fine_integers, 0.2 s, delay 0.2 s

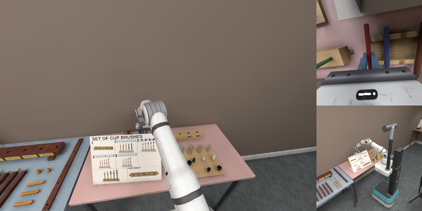R 692 86 64, -16 -9 -98, 18 98 -12, 12. Base. Camera 10 131 819, 81 -18 -56, -22 -98 0
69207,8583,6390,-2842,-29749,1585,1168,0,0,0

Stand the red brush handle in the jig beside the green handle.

66883,6897,9708,-9904,-29473,1768,1,-20,-1,1
